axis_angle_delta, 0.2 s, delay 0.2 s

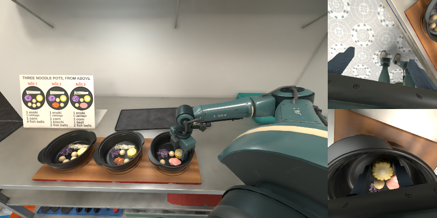R 337 -332 39, 1 0 -100, -99 14 -1, 45. L 508 259 242, 0 0 -100, 0 -100 0, 110. Base. Head -38 35. Camera 99 -54 524, 65 -51 -57, -62 -79 0

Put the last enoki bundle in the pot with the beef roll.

right position: 0.0 -0.1 2.5; rotation: 0.02 -0.66 0.75 0.1
left position: 0.0 0.0 0.0
